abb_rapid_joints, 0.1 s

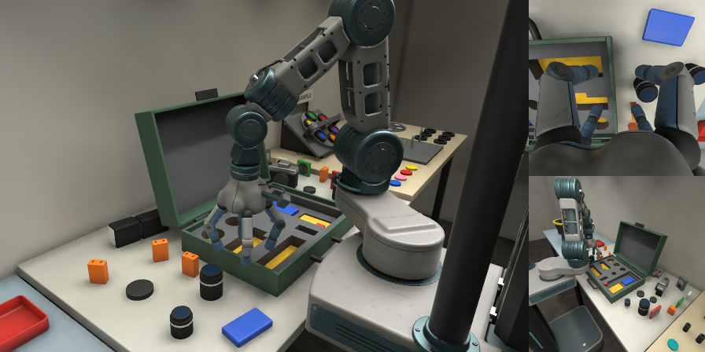R joints 39 -89 4 137 0 40 8, 355 96 103, -1 0 -100, 74 67 -1, 87, tips 0 -53 157, 53 0 157, 0 53 157, -53 0 157. Torso joints 592. Base. Camera -92 680 563, 53 -76 -38, -81 -58 4
MoveAbsJ [38.8,-89.1,3.8,136.8,-0.2,39.8,8.1], vmax, fine, tool0;
g_MoveTo 86.7;
Set_thumb [0.0,-52.9,157.0];
Set_index [52.7,0.0,157.2];
Set_middle [0.0,52.8,157.0];
Set_ring [-52.8,0.0,157.1];
Set_torso [591.7];
Set_base [0.0,0.0,0.0];

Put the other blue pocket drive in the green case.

MoveAbsJ [32.5,-92.9,6.3,136.3,-0.6,37.5,20.8], vmax, fine, tool0;
g_MoveTo 86.9;
Set_thumb [0.0,-52.5,157.0];
Set_index [52.6,0.0,157.3];
Set_middle [0.0,52.3,157.0];
Set_ring [-52.4,0.0,157.1];
Set_base [0.1,0.0,0.0];
